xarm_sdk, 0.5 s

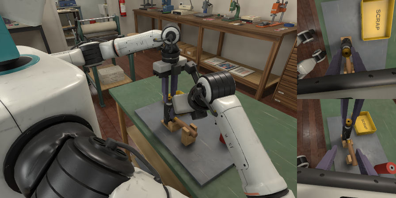R 452 -136 171, 41 51 -75, 78 -62 0, 60. L 531 -28 153, 0 0 -100, 96 -29 0, 29. Base. Camera 15 -374 550, 62 56 -54, 65 -76 -4
right.set_servo_cartesian([451.7, -135.9, 171.2, 179.7, -41.0, 51.7])
right.set_gripper_position(400)
left.set_servo_cartesian([531.1, -28.2, 153.3, -180.0, -0.1, 73.2])
left.set_gripper_position(190)
base.move(0.0, 0.0, 0.0)

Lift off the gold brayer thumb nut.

right.set_servo_cartesian([451.5, -135.9, 171.4, 179.8, -41.0, 51.7])
left.set_servo_cartesian([531.3, -28.3, 159.0, -180.0, 0.1, 109.3])
left.set_gripper_position(1)
base.move(-0.1, 0.0, 0.0)
